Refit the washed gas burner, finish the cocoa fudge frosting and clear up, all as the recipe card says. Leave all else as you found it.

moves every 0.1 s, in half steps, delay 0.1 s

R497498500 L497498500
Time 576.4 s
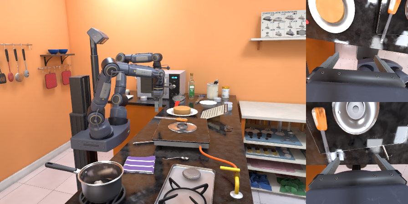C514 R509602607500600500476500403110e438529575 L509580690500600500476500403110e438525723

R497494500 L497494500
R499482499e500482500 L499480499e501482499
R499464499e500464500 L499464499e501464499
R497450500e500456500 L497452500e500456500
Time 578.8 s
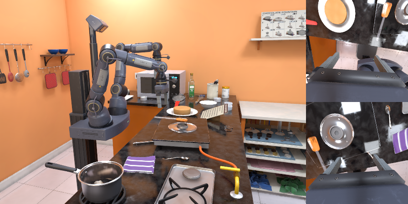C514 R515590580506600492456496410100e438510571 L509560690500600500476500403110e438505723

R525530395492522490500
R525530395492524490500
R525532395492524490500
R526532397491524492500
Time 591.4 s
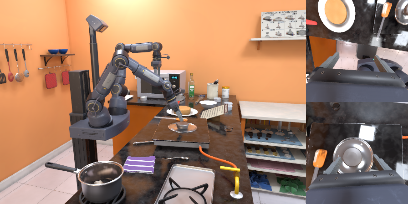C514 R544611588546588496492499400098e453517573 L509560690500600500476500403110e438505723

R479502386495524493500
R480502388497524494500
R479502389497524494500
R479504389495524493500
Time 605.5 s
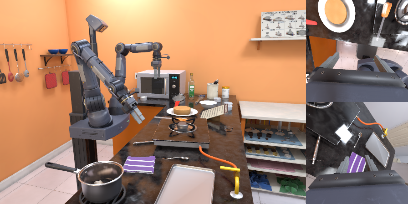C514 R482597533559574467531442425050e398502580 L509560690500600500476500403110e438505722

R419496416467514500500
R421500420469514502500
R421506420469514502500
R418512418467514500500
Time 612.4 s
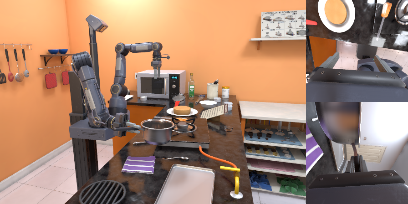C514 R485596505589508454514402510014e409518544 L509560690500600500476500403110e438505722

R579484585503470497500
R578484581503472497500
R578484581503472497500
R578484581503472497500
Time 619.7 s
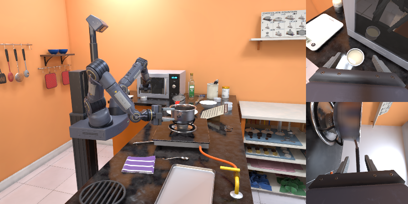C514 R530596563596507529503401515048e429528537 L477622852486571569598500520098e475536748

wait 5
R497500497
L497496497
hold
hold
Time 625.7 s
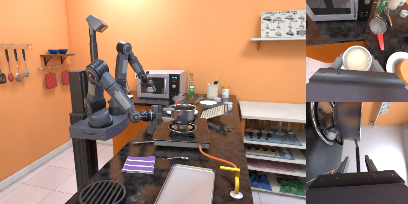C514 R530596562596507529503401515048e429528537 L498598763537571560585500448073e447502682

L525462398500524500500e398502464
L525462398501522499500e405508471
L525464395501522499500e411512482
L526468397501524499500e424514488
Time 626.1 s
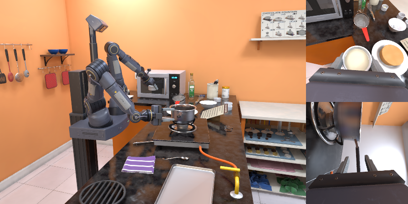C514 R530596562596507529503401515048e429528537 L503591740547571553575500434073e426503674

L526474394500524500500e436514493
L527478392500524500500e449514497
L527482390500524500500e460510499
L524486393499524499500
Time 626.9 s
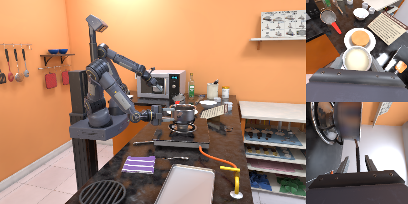C514 R530597562596507529503401515048e429528537 L513585694562571534548501412073e408507671

L524496387499524499500e516496501
L524496387499524499500e521496492
L524498390500524500500e526498486
L526498388500524500500e532498486
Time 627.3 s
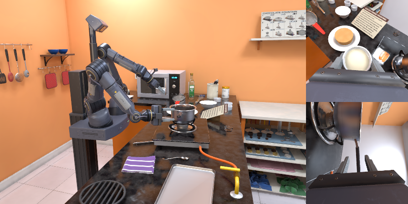C514 R530596562596507529503401515048e429528537 L519585670567571523532501405073e411507669

L524498387499524499500e533500481
L522496390497524500500e531502477
L523496388497526500500e534504471
L524498387500526500500e537506468
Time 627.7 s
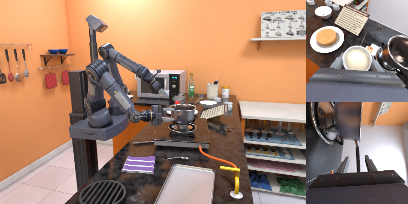C514 R530596562596507529503401515048e429528537 L524585646570571511516500401073e417507665

L523498388500524500500e540508468
L523498388499524499500
L523498388499524499500
L523498388499524499500
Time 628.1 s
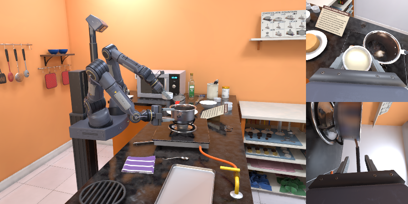C514 R530597562596507529503401515048e429528537 L529585622571571499498500400073e425508658

L522498390500524500500
L522496393499524501500
L519496399497522500500
L516498423499518499500
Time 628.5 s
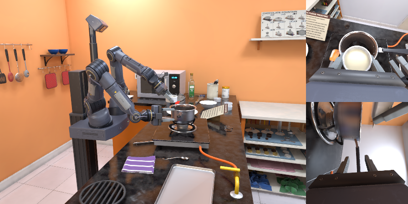C514 R530597562596507529503401515048e429528537 L533585598569571487481500402073e434512651

L509498449499512499500
L505496477500506500500
hold
L500498503
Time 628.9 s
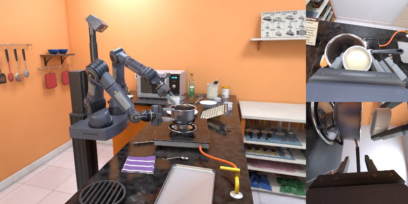C514 R530597562596507529503401515048e429528537 L535585589568571482474500403073e440515647

hold
hold
hold
hold
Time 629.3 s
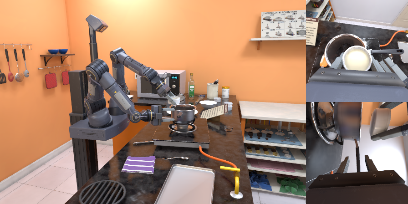C514 R530597562596507529503401515048e429528537 L535585589568571482474500403073e440515647

L497498506
L499498507
hold
hold
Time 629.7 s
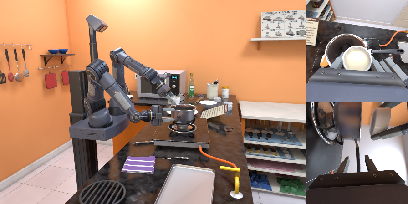C514 R530597562596507529503401515048e429528537 L535585589568571482474500403073e440515647

hold
L497498503496500504500
L496502502492500512500
L496504502490500520500
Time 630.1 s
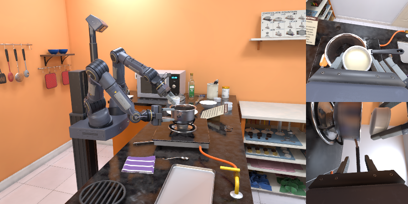C514 R529597562596507529503401515048e429528537 L535586589566572481474498403073e440514648

L496506502486500528500
L494504500482502532500
L494504500482502532500
L494500500482500535500
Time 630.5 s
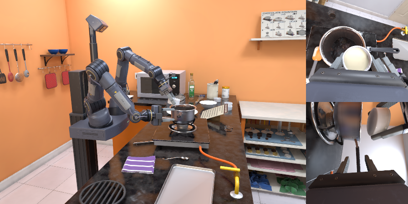C514 R530597562596507529503401515048e429528537 L535587589550582472475482405073e451512655

L494498500482500535500
L497494500482500532500
L499490501482500532500
L497492503483500533500
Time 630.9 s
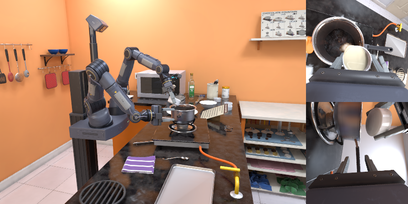C514 R530597562596507529503401515048e429528537 L534587588529587461482465408073e462512663

L497492503483500533500
L499492504483502533500
L500492503483502533500
L500492503483500533500
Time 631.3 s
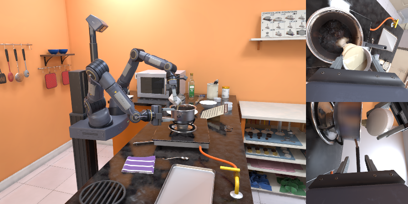C514 R530597562596507529503401515048e429528537 L534586588507587450492451413073e473515669

L502492504482500532500
L503492506482500532500
L503492506483500533500
L503492506483500533500
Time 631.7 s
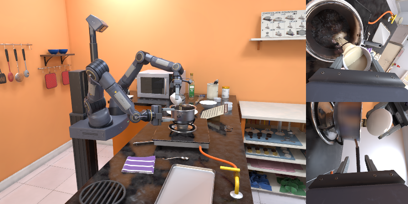C514 R530597562596507529503401515048e429528537 L535584589487579440506440420073e482520672

L505492507483500533500
L505492507483500533500
L506494505482500535500
L506494505482500535500
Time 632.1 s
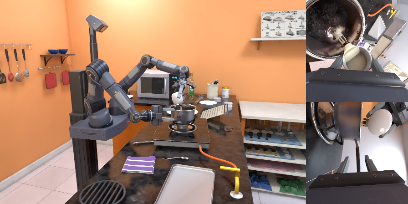C514 R530597562596507529503401515048e429528537 L536583589469565431522434428073e491527675

L507494507482500532500
L507492507482500532500
L509492508483500533500
L509492508483500533500
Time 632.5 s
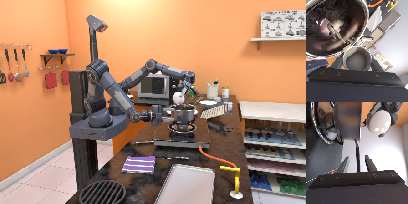C514 R530596562596507529503401515048e429528537 L538582590455546424538433436073e499537677

L509492508483500533500
L509490508483500533500
L510490509483500533500
L509488508482500532500
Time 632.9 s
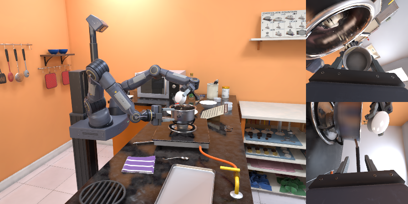C514 R530597562596507529503401515048e429528537 L541580592446525420554437444073e506547678

L509488508483500531500
L506490508487502523500
L505492507491500516500
L502494504495500509500
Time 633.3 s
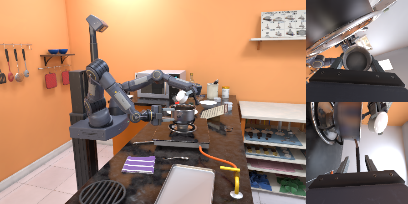C514 R530597562596507529503401515048e429528537 L543579593442505419566444450073e510557679

hold
hold
hold
hold
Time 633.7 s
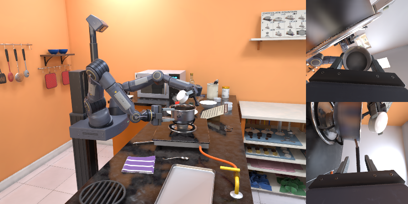C514 R530596562596507529503401515048e429528537 L543578593442502418567445451073e511558679

hold
hold
hold
hold
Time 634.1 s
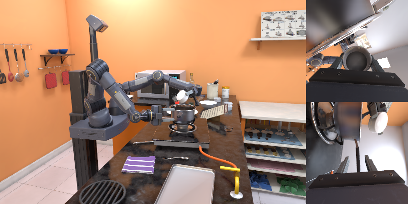C514 R530596562596507529503401515048e429528537 L543578593442502418567445451073e511558679

hold
hold
hold
hold
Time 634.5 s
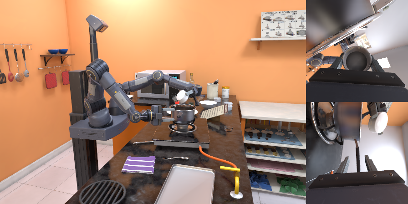C514 R530597562596507529503401515048e429528537 L543578593442502418567445451073e511558679

hold
hold
hold
hold
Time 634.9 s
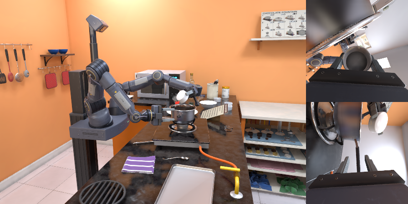C514 R530597562596507529503401515048e429528537 L543578593442502418567445451073e511558679

hold
hold
hold
hold
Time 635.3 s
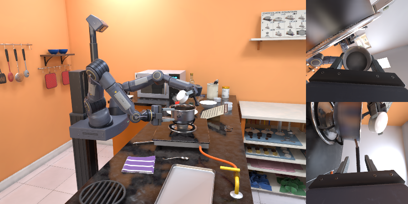C514 R530596562596507529503401515048e429528537 L543578593442502418567445451073e511558679

hold
hold
hold
hold
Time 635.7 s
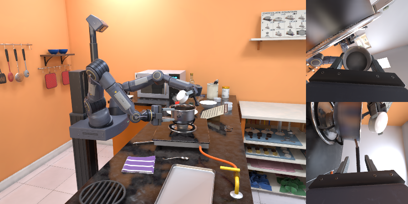C514 R530596562596507529503401515048e429528537 L543578593442502418567445451073e511558679

hold
hold
hold
hold
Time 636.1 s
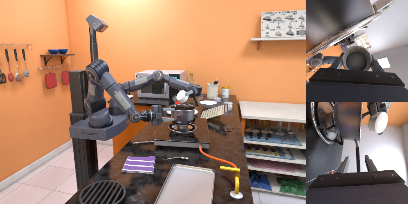C514 R530596562596507529503401515048e429528537 L543578593442502418567445451073e511558679

hold
hold
hold
hold
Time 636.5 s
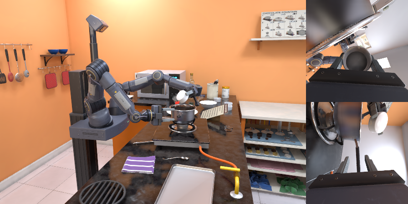C514 R530596562596507529503401515048e429528537 L543578593442502418567445451073e511558679

hold
hold
hold
hold
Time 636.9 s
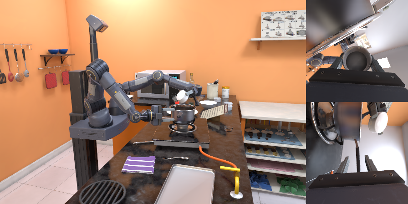C514 R530596562596507529503401515048e429528537 L543578593442502418567445451073e511558679

hold
hold
hold
hold
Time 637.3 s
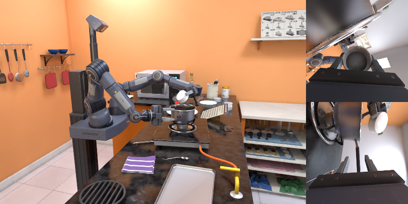C514 R530596562596507529503401515048e429528537 L543578593442502418567445451073e511558679

hold
hold
hold
hold
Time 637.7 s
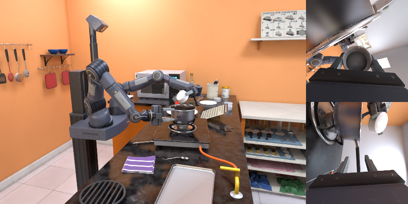C514 R530596562596507529503401515048e429528537 L543578593442502418567445451073e511558679

hold
hold
hold
hold
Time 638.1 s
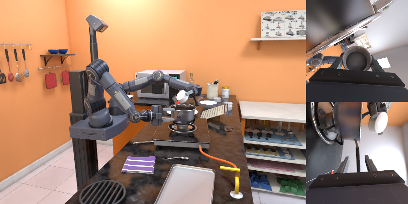C514 R530596562596507529503401515048e429528537 L543578593442502418567445451073e511558679

L496498502
hold
L496498502
hold
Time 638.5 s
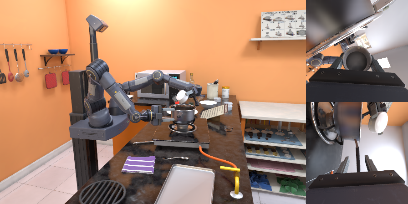C514 R530596562596507529503401515048e429528537 L543578593442502418567445451073e511558679

hold
hold
hold
hold
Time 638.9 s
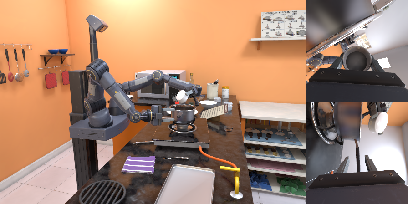C514 R530596562596507529503401515048e429528537 L543578593442502418567445451073e511558679

hold
hold
hold
hold
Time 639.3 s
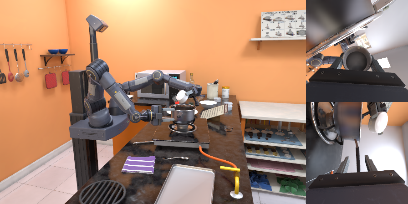C514 R530596562596507529503401515048e429528537 L543578593442502418567445451073e511558679

hold
hold
hold
hold
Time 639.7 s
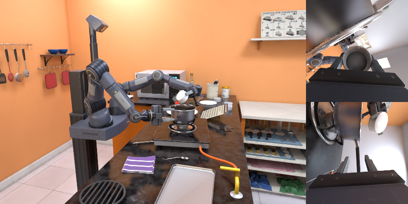C514 R530596562596507529503401515048e429528537 L543578593442502418567445451073e511558679

L496500502503500494500
L493502499506500487500
L490504496512500478500
L487508496516500471500
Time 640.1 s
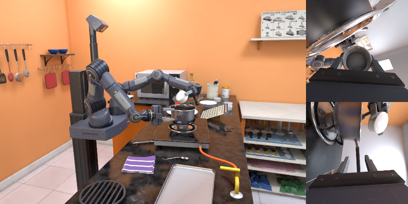C514 R530596562596507529503401515048e429528537 L542579592443508418564442449073e510556679

L484508497517500467500
L484508497517498467500
L487506496518498465500
L489506498518500465500
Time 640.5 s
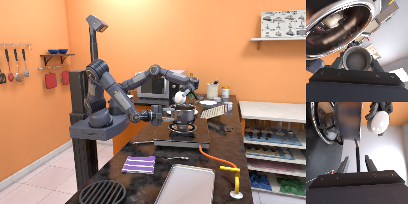C514 R530596562596507529503401515048e429528537 L540581591448532421549435442073e506547678

L487506496518500468500
L487506496518500465500
L489504498518500465500
L490504499517500467500
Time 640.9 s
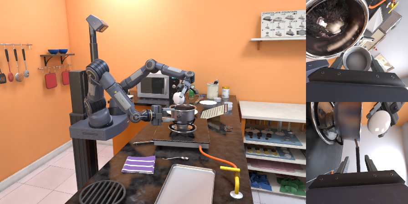C514 R530597562596507529503401515048e429528537 L538583590459554426532433433073e499536677

L490504499517500467500
L489502498518500465500
L490502499518500465500
L492502500517500467500
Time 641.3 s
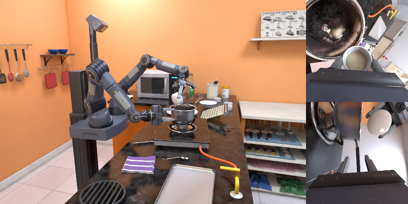C514 R530597562596507529503401515048e429528537 L536584589475571434516436425073e491527675

L493504499517500467500e455468481
L493504499517500467500
L494502500517500467500
L496502502517500467500
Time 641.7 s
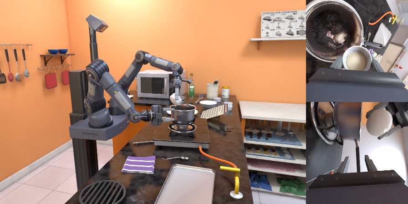C514 R530597562596507529503401515048e429528537 L535585588494583444501444417073e481520671

L496500502517500467500
L496498502518500465500
L496494504518500465500
L498492509517498467500
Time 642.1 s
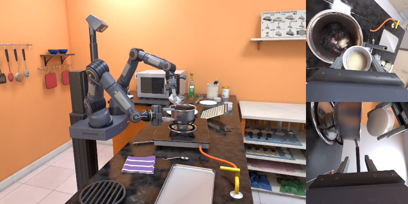C514 R530597562596507529503401515048e429528537 L534585588516588455488457411073e471515668

L501492523516496471500
L505494542514492475500
L509498573513488482500
L512504597512484487500
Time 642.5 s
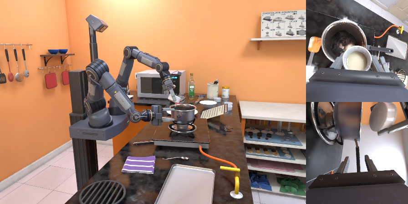C514 R530597562596507529503401515048e429528537 L535584594535587466484470406073e461510666

L511510613509480490500
L508514613511478491500
L501518612511480491500
L498524609511480491500
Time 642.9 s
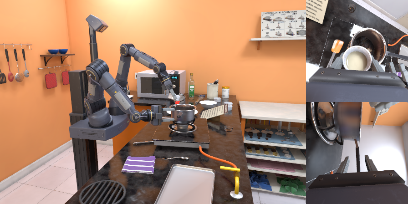C514 R530596562596507529503401515048e429528537 L538587617546586479496478402073e454506673

L492532607511480491500
L488540605512478489500
L485544600512480489500e464500478
L481550596511480491500e467504462
